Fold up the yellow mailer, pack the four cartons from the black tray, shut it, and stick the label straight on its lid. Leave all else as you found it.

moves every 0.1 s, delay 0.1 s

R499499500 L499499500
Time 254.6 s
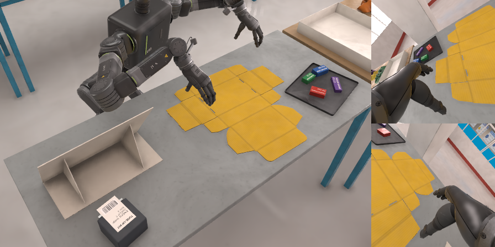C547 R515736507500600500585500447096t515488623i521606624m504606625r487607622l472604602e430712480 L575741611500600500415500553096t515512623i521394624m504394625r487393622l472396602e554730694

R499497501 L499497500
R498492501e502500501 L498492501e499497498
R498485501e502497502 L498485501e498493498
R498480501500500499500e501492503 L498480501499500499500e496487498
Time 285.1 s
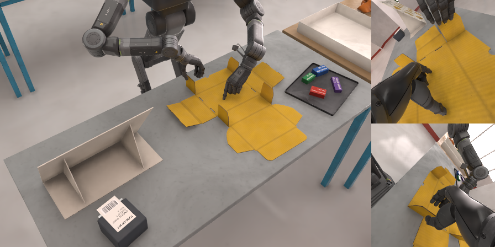C547 R507758564508599489583500556036t515521624i521573625m504572625r487573622l472575609e408708554 L556778558499600500574501567072t516514622i515397625m506457574r490460566l479461560e583724648

R501500499 L501512503t499497501i500496498
Lt500496501i501495498
Li501494498
Lt500495502
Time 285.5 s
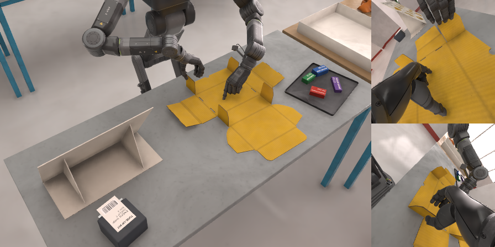C547 R507758564508599488583500556036t515521624i521573625m504572625r487573622l472575609e408708554 L556778558499600499574501567073t515515622i515398625m506457574r490460566l479461560e583724648

Li501494498
R501500498 Lt500495501i501494498
R502500497
Li500494498
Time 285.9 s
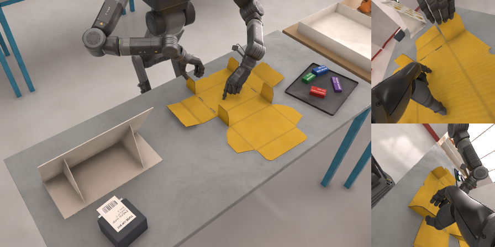C547 R507758564508599488583500556036t515521624i521573625m504572625r487573622l472575609e408708554 L556778558500600499574501567072t515513623i515396624m506457574r490460566l479461560e583724648

L500512502t499494501
Li500495498
Li500495498
hold
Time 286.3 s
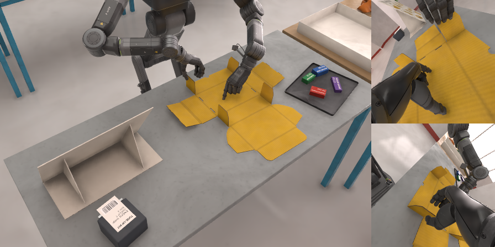C547 R507758564508599488583500556036t515521624i521573625m504572625r487573622l472575609e408708554 L556778558501600500574500567072t515512622i515394623m506457574r490460566l479461560e583724648

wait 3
Li500496499
hold
Ri500499500m500499500r500498500l500499500
R501506499t500504500i500495500m500495500r500494500l500495500 Li500497499
R501513499
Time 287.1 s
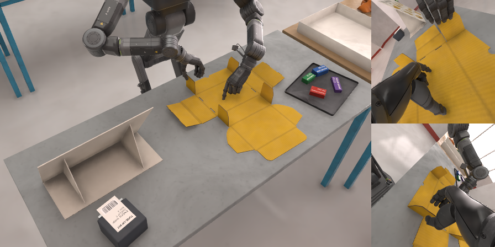C547 R507758564508599488583500556035t515521624i521572625m504572625r487572622l472574609e408708554 L556778558500600500574500567073t515513622i515393623m506457574r490460566l479461560e583724648

R501517500i500495500m500495500r500494500l500495500 Li500498499
R501517500t500503500i500495500m500495500r500494500l500495500
R500513499t500503500i500495500m500495500r500494500l500495500 Li500499500
Rt500503500i500495500m500495500r500494500l500495500
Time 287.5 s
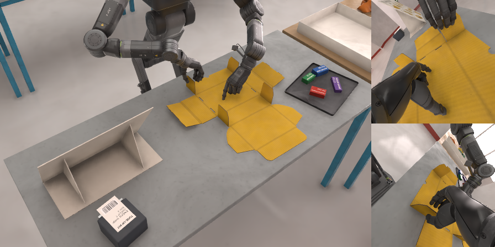C547 R507764564508599488583500556025t515525624i521566626m504565625r487564622l472568609e408710556 L556778558500600500574500567074t515513622i515393623m506457574r490460566l479461560e583724648

R501501499t500503500i500494500m500495500r500494500l500495500
R501500499t500504500i500494500m500495500r500494500l500495500 Li500500499
Rt500504500i500494500m500495500r500494500l500494500
Rt500504500i500494500m500495500r500494500l500494500 Lt498494501
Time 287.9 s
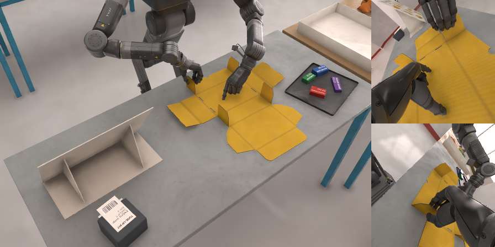C547 R507766564508599488583500556014t515529624i521559626m504559625r487557622l472561609e408711556 L556778558500600500574500567074t515514622i515393623m506457574r490460566l479461560e583724648

Rt500504500i500494500m500495500l501494500 Li501502501
Rt499504501i500495500m500495500 Li501505502
Rt499504500 Li501507503
Rt500505500l500499500 Li501510503
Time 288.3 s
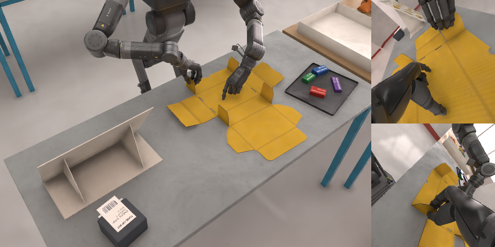C547 R507766564508599488583500556003t515534624i521552626m504552626r487551622l473554609e408711556 L556778558500600500574500567074t515514622i515393622m506457574r490460566l479461560e583724648

Rt501512496i500492497m500497498r500497499l500496500 L500512502500500500500i501512503
Rt503527488i499484493m501493496r500496499l500495500 Li501513504
Rt505540478i497476488m501488494r501494497 Li501514504
Rt506541476i499475487m501488493r502493497 Li501514504
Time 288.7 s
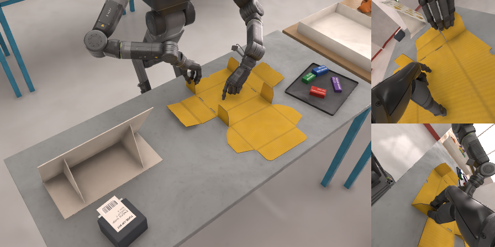C547 R507766564508599488583500556000t515537624i520550625m504551625r487550622l472550610e408711556 L556778558500600499574501568074t515515622i515395623m506457574r490460566l479461560e583724648

Rm502488493r502492496
Ri498475487r501493497
hold
hold
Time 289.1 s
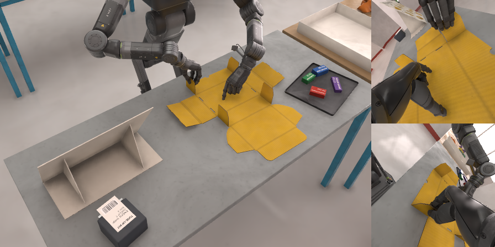C547 R507766564509599489582499557000t515538624i520549625m503550625r487549622l473548609e408711556 L555778558500600499574501568074t515515621i515396624m506457574r490460566l479461560e583724648

R504499494506501505500
R508497490513501510500
R510496487516500512500
R511498486516500511500 L502512503i501513503
